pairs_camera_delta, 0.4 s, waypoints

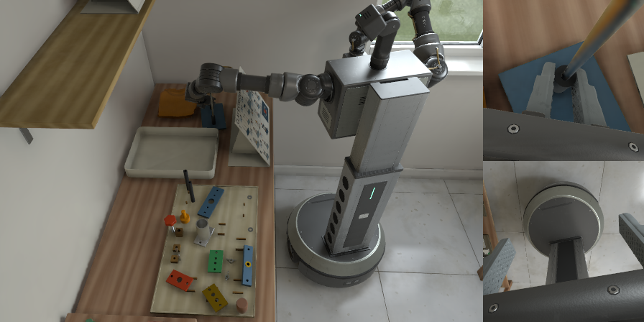R 542 -422 1839, 2 68 73, 98 -16 12, 110. L -159 -305 1943, 33 5 94, 89 32 -33, 19. Base. Camera 2063, -2 -68 -73

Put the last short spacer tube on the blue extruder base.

R: position x=-1 y=+0 z=+0 | L: position x=+0 y=+2 z=+0 rotation rx=+0.1 ry=+0.0 rz=+0.0 grip=+15 | base forward=+0 left=+0 turn_left=+0.0
